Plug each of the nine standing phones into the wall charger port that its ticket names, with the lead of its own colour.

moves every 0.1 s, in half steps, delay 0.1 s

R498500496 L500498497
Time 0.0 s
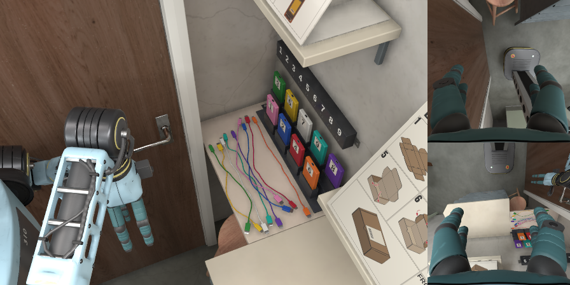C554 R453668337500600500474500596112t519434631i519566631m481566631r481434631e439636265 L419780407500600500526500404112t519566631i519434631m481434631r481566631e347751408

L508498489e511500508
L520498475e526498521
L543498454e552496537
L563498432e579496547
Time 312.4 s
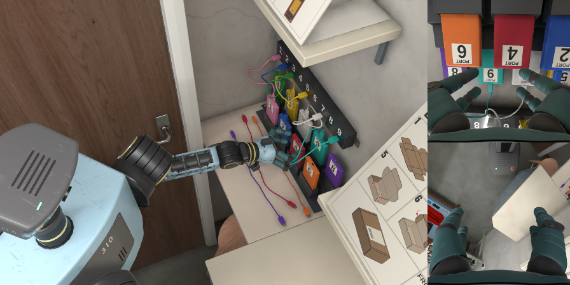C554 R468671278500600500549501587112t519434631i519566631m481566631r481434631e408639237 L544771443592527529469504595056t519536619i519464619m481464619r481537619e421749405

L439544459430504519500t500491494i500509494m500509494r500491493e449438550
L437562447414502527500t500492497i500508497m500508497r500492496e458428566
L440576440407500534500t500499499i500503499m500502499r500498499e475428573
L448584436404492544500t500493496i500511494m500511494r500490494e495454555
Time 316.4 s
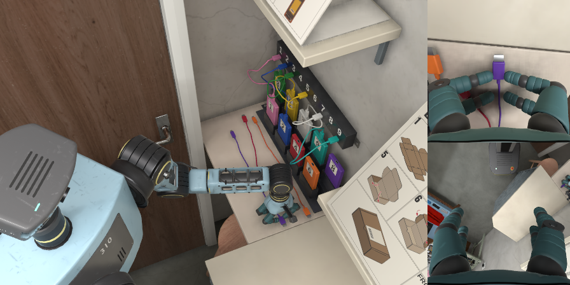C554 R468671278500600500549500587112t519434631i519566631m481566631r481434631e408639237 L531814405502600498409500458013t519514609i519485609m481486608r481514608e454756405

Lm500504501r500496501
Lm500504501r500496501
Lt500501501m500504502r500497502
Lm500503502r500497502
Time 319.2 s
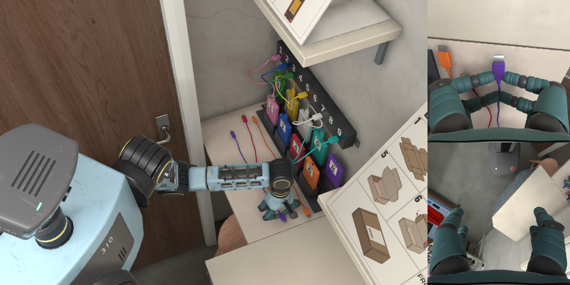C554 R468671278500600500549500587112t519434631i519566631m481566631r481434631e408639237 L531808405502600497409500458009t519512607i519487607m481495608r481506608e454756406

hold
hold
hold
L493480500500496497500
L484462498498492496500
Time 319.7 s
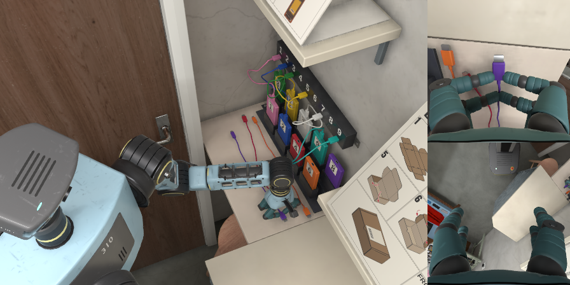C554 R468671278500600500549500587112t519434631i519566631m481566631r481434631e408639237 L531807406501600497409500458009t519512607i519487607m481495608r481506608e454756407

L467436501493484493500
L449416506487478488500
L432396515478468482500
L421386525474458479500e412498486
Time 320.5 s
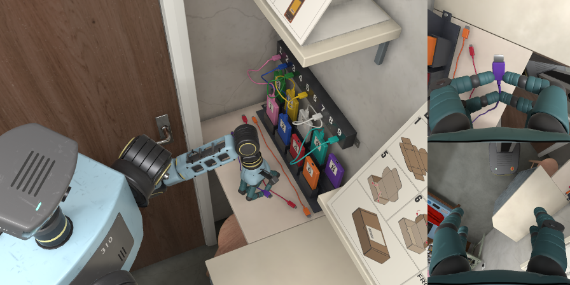C554 R468671278500600500549500587112t519434631i519566631m481566631r481434631e408639237 L516779410521596482429503430009t519512607i519487607m481495608r481506608e435754406

L494356533482426484500e483458569
L516356529488426486500e506448588
L536364521494430488500e527434603
L547374514500436490500e541420611
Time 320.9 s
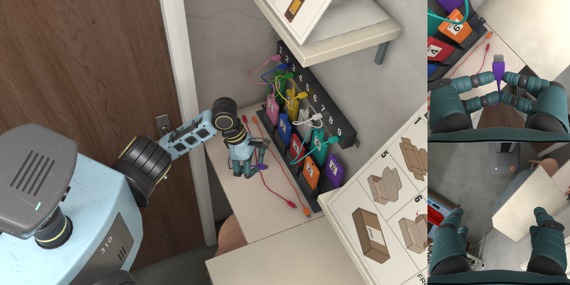C554 R468671278500600500549500587112t519434631i519566631m481566631r481434631e408639237 L514756416538591483462499407009t519512607i519487607m481495608r481506608e430748415

L550386509503444490500e549412607
L549396503505452489500e556410594
L540408502503460490500e559428569
L528420498500470493500e558448546
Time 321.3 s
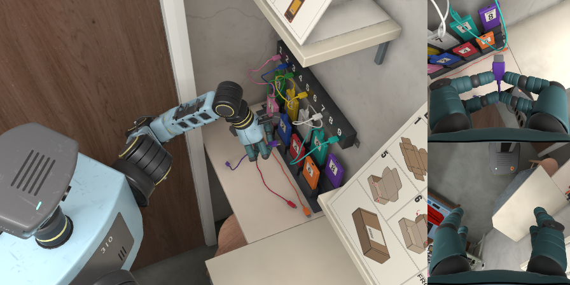C554 R468671278500600500549500587112t519434631i519566631m481566631r481434631e408639237 L522737419545589498495501400009t519512607i519487607m481495608r481506608e437735432

L516434499499480494500e545462530
L507448497e529470521
L501468498e515480513
hold
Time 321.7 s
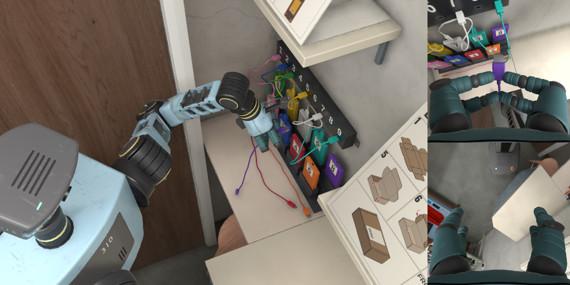C554 R468671278500600500549501587112t519434631i519566631m481566631r481434631e408639237 L526725419548588505509501400009t519512607i519487607m481495608r481506608e446726439

L496492499
L496496499
hold
hold
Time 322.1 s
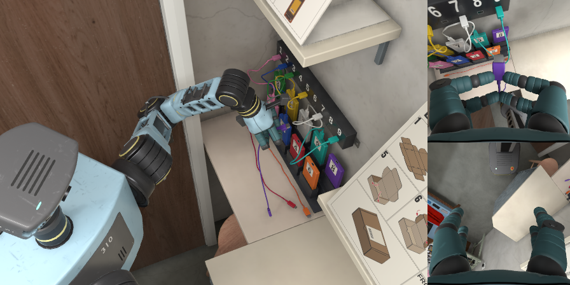C554 R468671278500600500549500587112t519434631i519566631m481566631r481434631e408639237 L526724419548587505509501400009t519512607i519487607m481495608r481506608e446726440

hold
hold
hold
hold
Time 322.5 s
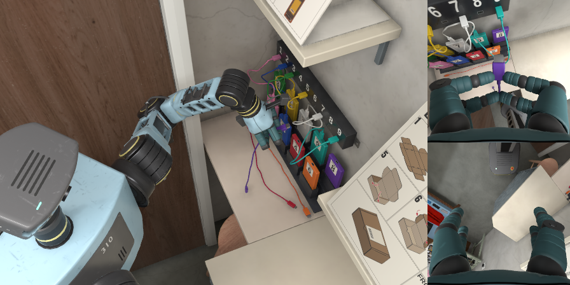C554 R468671278500600500549501587112t519434631i519566631m481566631r481434631e408639237 L526724419548587505509501400009t519512607i519487607m481495608r481506608e446726440

hold
hold
hold
hold
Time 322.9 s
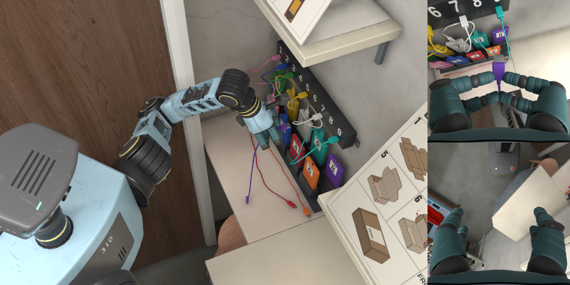C554 R468671278500600500549501587112t519434631i519566631m481566631r481434631e408639237 L526724419548587505509501400009t519512607i519487607m481495608r481506608e446726440

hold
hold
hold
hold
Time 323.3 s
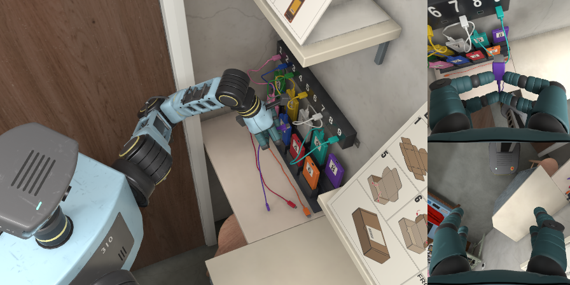C554 R468671278500600500549501587112t519434631i519566631m481566631r481434631e408639237 L526724419548587505509501400009t519512607i519487607m481495608r481506608e446726440

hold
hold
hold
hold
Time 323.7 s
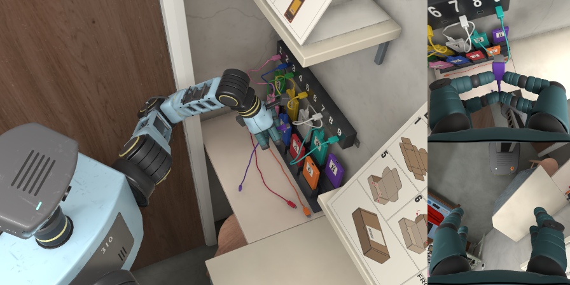C554 R468671278500600500549501587112t519434631i519566631m481566631r481434631e408639237 L526724419548587505509501400009t519512607i519487607m481495608r481506608e446726440

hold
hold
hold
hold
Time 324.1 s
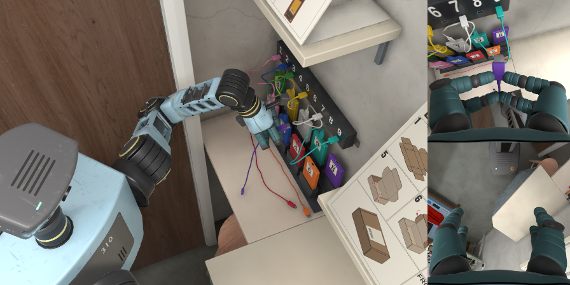C554 R468671278500600500549501587112t519434631i519566631m481566631r481434631e408639237 L526724419548587505509501400009t519512607i519487607m481495608r481506608e446726440

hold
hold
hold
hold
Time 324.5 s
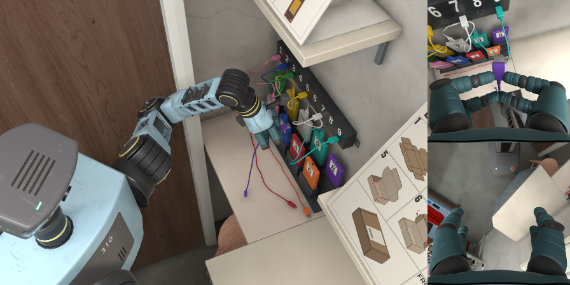C554 R468671278500600500549501587112t519434631i519566631m481566631r481434631e408639237 L526724419548587505509501400009t519512607i519487607m481495608r481506608e446726440

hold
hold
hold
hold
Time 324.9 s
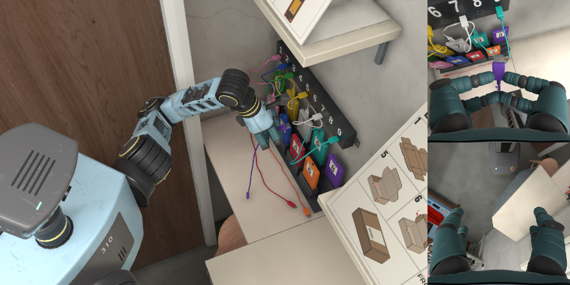C554 R468671278500600500549501587112t519434631i519566631m481566631r481434631e408639237 L526724419548587505509501400009t519512607i519487607m481495608r481506608e446726440

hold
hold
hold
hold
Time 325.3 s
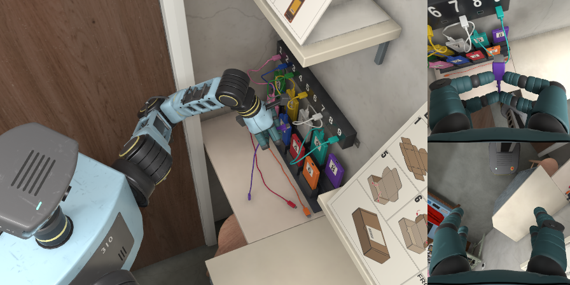C554 R468671278500600500549501587112t519434631i519566631m481566631r481434631e408639237 L526724419548587505509501400009t519512607i519487607m481495608r481506608e446726440

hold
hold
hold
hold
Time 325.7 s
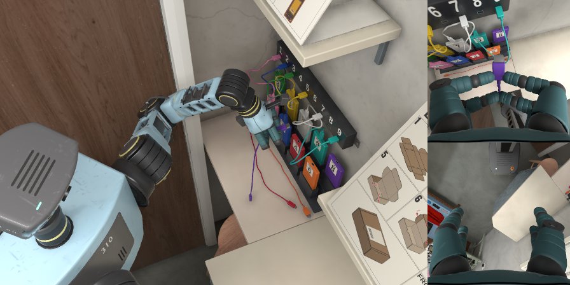C554 R468671278500600500549501587112t519434631i519566631m481566631r481434631e408639237 L526724419548587505509501400009t519512607i519487607m481495608r481506608e446726440

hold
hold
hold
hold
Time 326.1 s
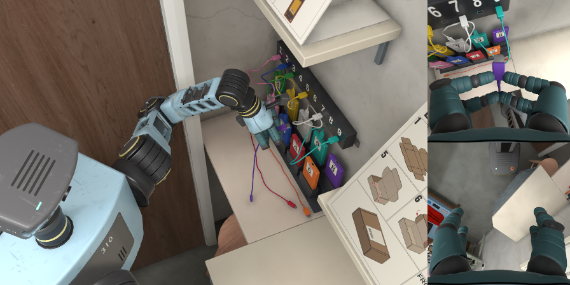C554 R468671278500600500549501587112t519434631i519566631m481566631r481434631e408639237 L526724419548587505509501400009t519512607i519487607m481495608r481506608e446726440

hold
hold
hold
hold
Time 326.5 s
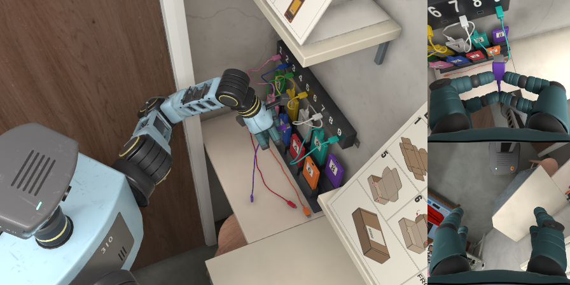C554 R468671278500600500549501587112t519434631i519566631m481566631r481434631e408639237 L526724419548587505509501400009t519512607i519487607m481495608r481506608e446726440

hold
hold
L506510502
L518522503500498500500
L536528511501496506500
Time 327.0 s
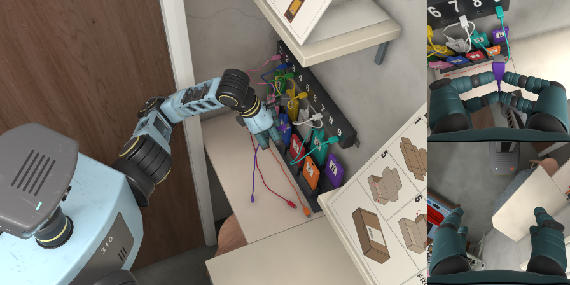C554 R468671278500600500549500587112t519434631i519566631m481566631r481434631e408639237 L526724419548587505509501400009t519512607i519487607m481495608r481506608e446726440

L550526519499492512500
L561524524498486516500
L565526527496482522500
L563532525496480526500
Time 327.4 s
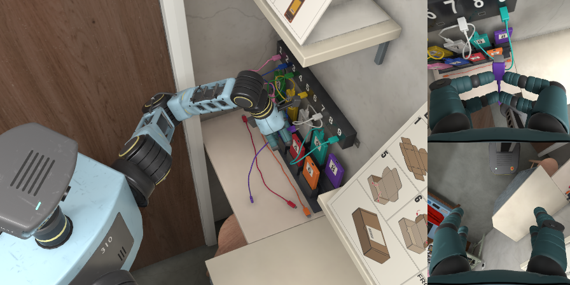C554 R468671278500600500549500587112t519434631i519566631m481566631r481434631e408639237 L533729421543590506512501401009t519512607i519487607m481495608r481506608e451723441

L559536525495478528500
L551540522493476530500
L546542518493476530500
L537536514493478527500
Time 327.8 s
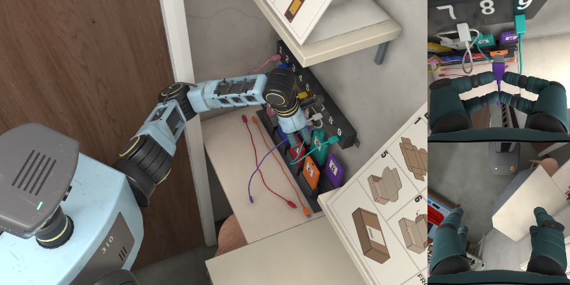C554 R468671278500600500549500587112t519434631i519566631m481566631r481434631e407639237 L544735425528596507524500403009t519512607i519487607m481495608r481506608e463715443

L528528513495482521500
L516516509
L507506505498494506500
hold
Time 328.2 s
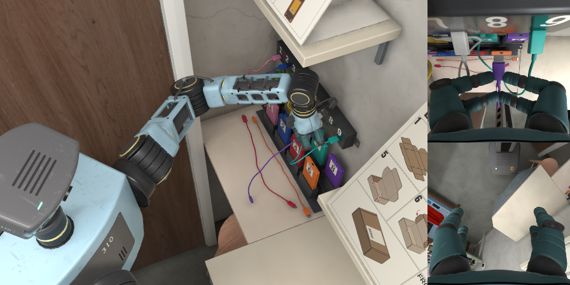C554 R468671278500600500549500587112t519434631i519566631m481566631r481434631e407639237 L549741428514599506534501406009t519512607i519487607m481495608r481506608e471710442

hold
hold
hold
L509498501
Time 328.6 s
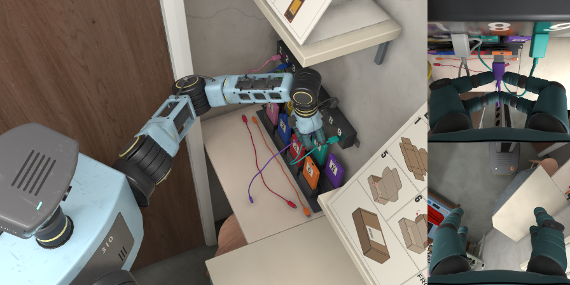C554 R468671278500600500549500587112t519434631i519566631m481566631r481434631e407639237 L549741428513599506535501406009t519512607i519487607m481495608r481506608e471709442

L520496507499500502500
L523496509
L520496507499500502500
L512498504
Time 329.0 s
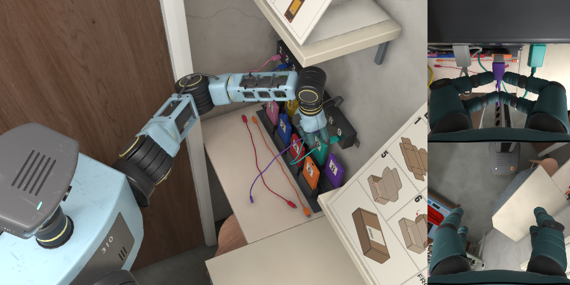C554 R468671278500600500549500587112t519434631i519566631m481566631r481434631e407639237 L552741429512599505534501406009t519512607i519487607m481495608r481506608e474708442

L508498503
L506498502501500498500
L508498503501500496500
L508500503502500494500
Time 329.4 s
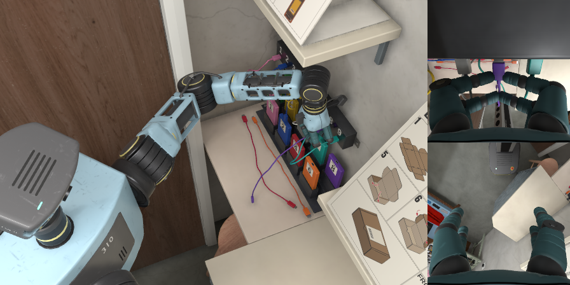C554 R468671278500600500549500587112t519434631i519566631m481566631r481434631e407639237 L554741429511599505534501406009t519512607i519487607m481495608r481506608e475706442

L509500504503500492500
L511500505503500492500
L515500506503500492500
L517502507503500492500e502492501
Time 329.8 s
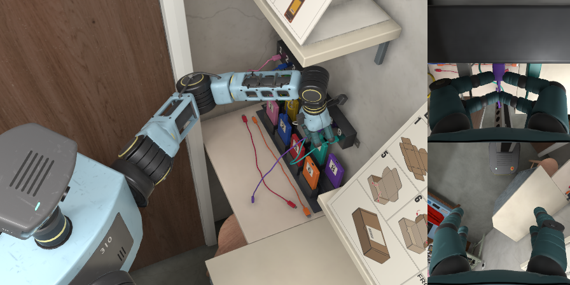C554 R467671278500600500549500587112t519434631i519566631m481566631r481434631e407639237 L556741430515599506534501406009t519512607i519487607m481495608r481506608e475706442

L520502507502500494500
L521504508502500494500
L525504510502500494500
hold
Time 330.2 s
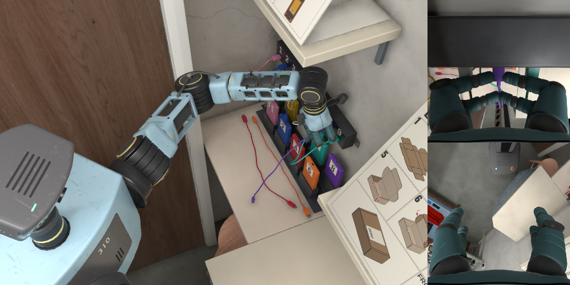C554 R467671278500600500549500587112t519434631i519566631m481566631r481434631e408639237 L557741431519598508534501406009t519512607i519487607m481495608r481506608e475706442

hold
hold
hold
L515506506
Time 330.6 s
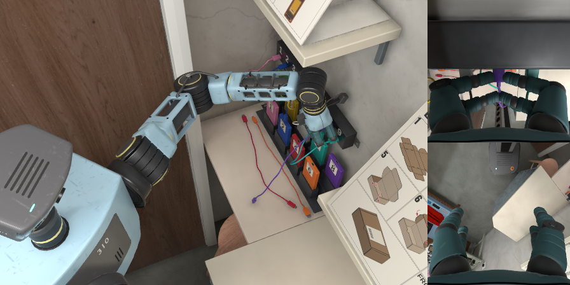C554 R466671278500600500549500587112t519434631i519566631m481566631r481434631e408639237 L558741431521597509534501406009t518512607i519487607m481495608r481506608e475706442

L509504504498500503500
L500500500496500509500
L492498497495500511500t500490493i500515488m500516484r500484485
Lt500496497i500508494m500507492r500493492
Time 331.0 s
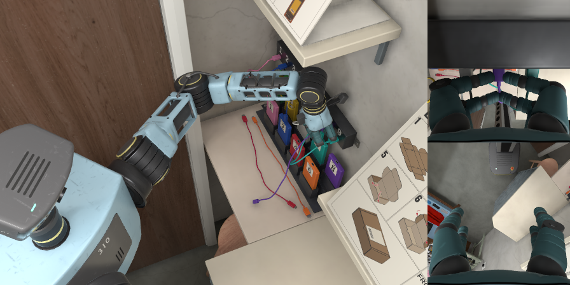C554 R467671278500600500549500587112t519434631i519566631m481566631r481434631e408639237 L557741431520598508534501406009t519512607i519487607m481495608r481506608e475706442

L495498497498500506500t500503501i500499500m500493499r500506499
Lt500506502i500495502m500487501r500512501
Lt500506503i500494503m500485502r500514502
Lt500505503m500491502r500509502
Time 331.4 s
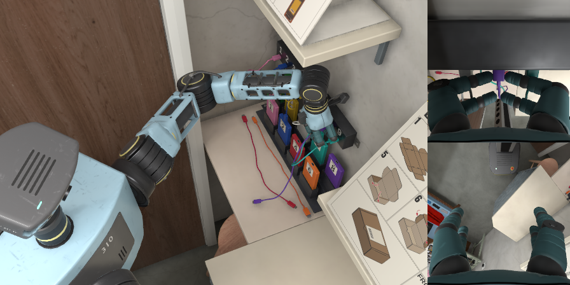C554 R468671278500600499549501587112t519434631i519566631m481566631r481434631e408639237 L557741431517598507534501406016t519517608i519484608m481487608r481513608e475706442

Lt500502501i500497501r500503501
L496500499i500499500
L496498499
Li500501500
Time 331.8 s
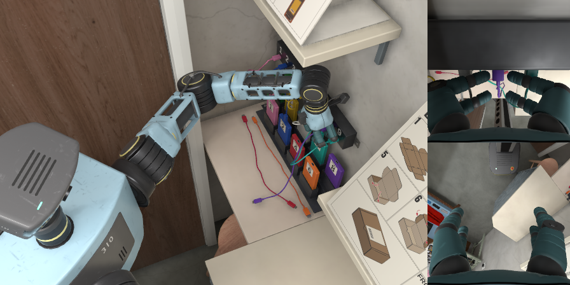C554 R468671278500600500549501587112t519434631i519566631m481566631r481434631e407639237 L557740430516598507534501406022t519519609i519481609m481481609r481519609e475705442

L496494499
L494488498
L488480496t500502500i500498500m500498500r500503500
L476476493
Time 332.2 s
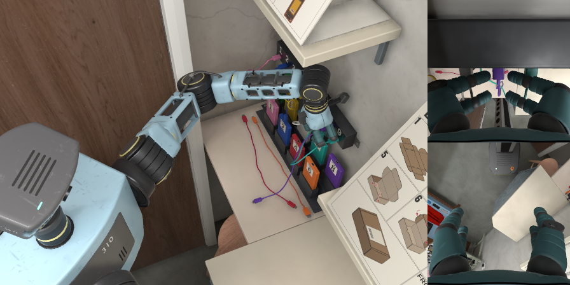C554 R468671278500600500549501587112t519434631i519566631m481566631r481434631e407639237 L557740430516598507534501406022t519519609i519481609m481481609r481519609e475706442

L459474485r500502500
L436476476
L433482474
L448488480
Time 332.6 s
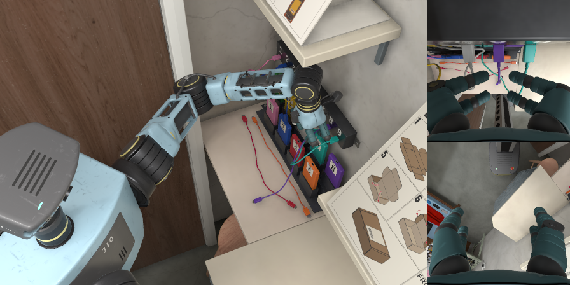C554 R468671278500600500549501587112t519434631i519566631m481566631r481434631e407639237 L550736428517598507534501406026t518521609i519479609m481479610r481521609e472708442

hold
hold
hold
hold
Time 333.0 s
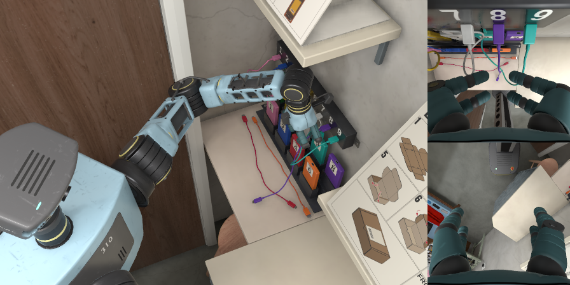C554 R468671278500600500549500587112t519434631i519566631m481566631r481434631e407639237 L546735426517598507534501406026t518521609i519479609m481479610r481521609e469711443

hold
L496498499
hold
L494498498
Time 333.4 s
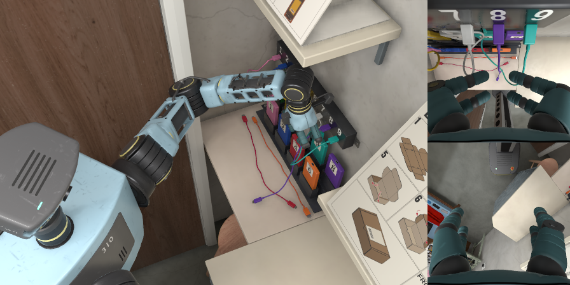C554 R468671278500600500549500587112t519434631i519566631m481566631r481434631e407639237 L546735426516598507534501406026t518521609i519479609m481479610r481521609e469711443

hold
hold
hold
L479494495501526498500e483508503
L459494488503554495500e462518505
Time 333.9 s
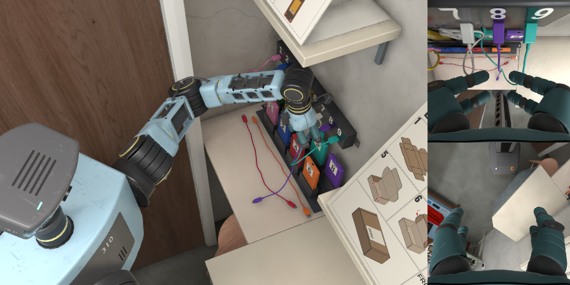C554 R468671278500600500549501587112t519434631i519566631m481566631r481434631e407639237 L545735426516598507534501406026t518521609i519479609m481479610r481521609e469711443

L439500486505582489500e433536504
L427510485506598485500e414550497
L423522484508606481500e398556491
L423530484511610478500
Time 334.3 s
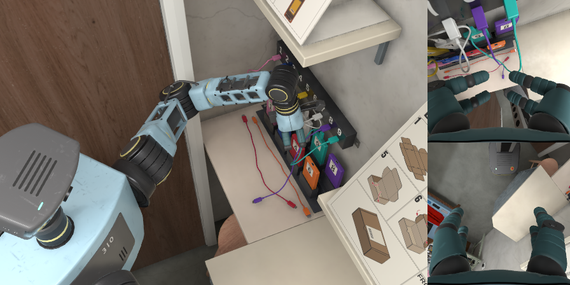C554 R468671278500600500549501587112t519434631i519566631m481566631r481434631e407639237 L538735424523597502498502400026t518521609i519479609m481479610r481521609e460716443

L427538485513610475500
L430542484516608474500
L433546487520606472500
L438548487525606471500e398550444
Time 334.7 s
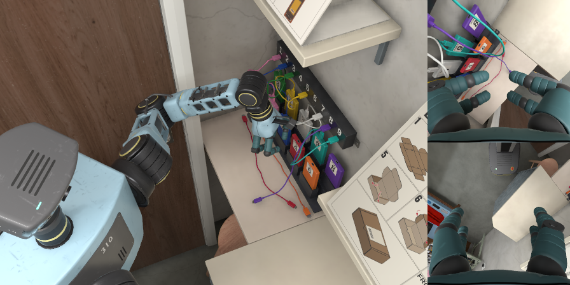C554 R468671278500600500549501587112t519434631i519566631m481566631r481434631e408639237 L527741422533594491442513419026t518521609i519479609m481479610r481521609e442725439

L442552488529606469500e404544438
L447554489532604469500e415546429
L451558489537604470500e425540429
L457560491541602470500e438538426
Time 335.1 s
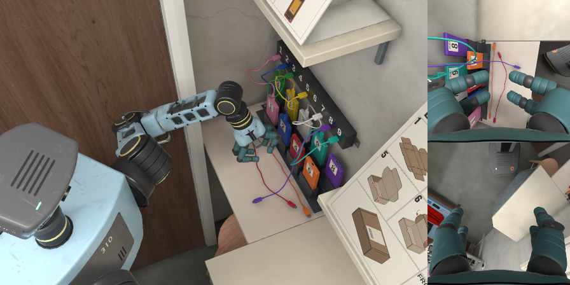C554 R468671278500600500549501587112t519434631i519566631m481566631r481434631e408639237 L518749420541589483412534467026t518521609i519479609m481479610r481521609e426733430

L463564490544602473500e447530433
L470566491547600472500e452518443
L475568490549598476500e465516450
L481570492552598478500e470506466
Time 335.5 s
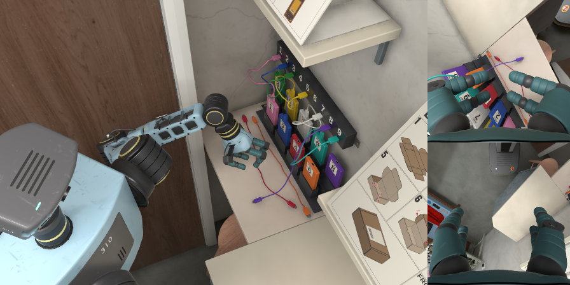C554 R468671278500600500549501587112t519434631i519566631m481566631r481434631e408639237 L512760418545587479418550528026t518521609i519479609m481479610r481521609e416738419

L489574495556596484500e485510472
L498580496558596488500e495504489
L510586497562596495500e512498514
L521594498562590503500
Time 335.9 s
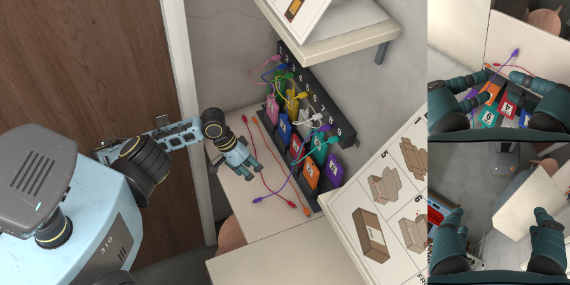C554 R468671278500600500549500587112t519434631i519566631m481566631r481434631e408639237 L510772417543588481452541578026t518521609i519479609m481479610r481521609e413740414

L536606498558570515500
L546614501550544523500
L546608501537520524500
L538594502523504519500
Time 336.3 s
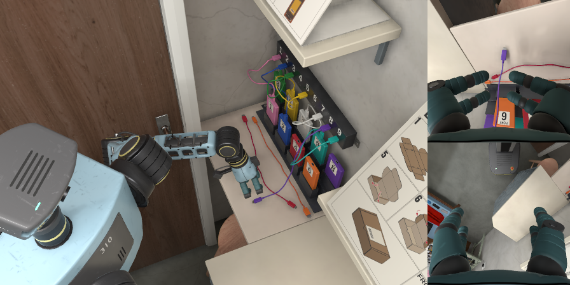C554 R468671278500600500549500587112t519434631i519566631m481566631r481434631e408639237 L516791417531595496491507599026t518521609i519479609m481479610r481521609e424740422

L526572501
L514552500
L506530499
hold
